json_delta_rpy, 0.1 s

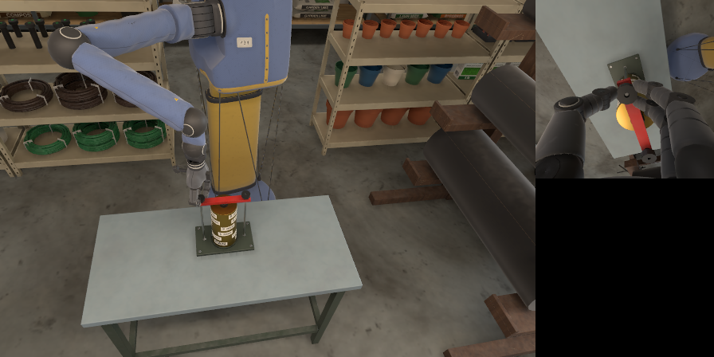R 672 -410 303, -1 0 -100, -83 55 1, 23, tips 0 -22 176, 15 22 177, -15 25 178. Base. Camera 1536 -563 1345, -61 31 -73, 37 92 8

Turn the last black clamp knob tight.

{"arm": {"rotation": {"roll": -0.2, "pitch": -0.5, "yaw": -10.3}, "grip": 0.06}}
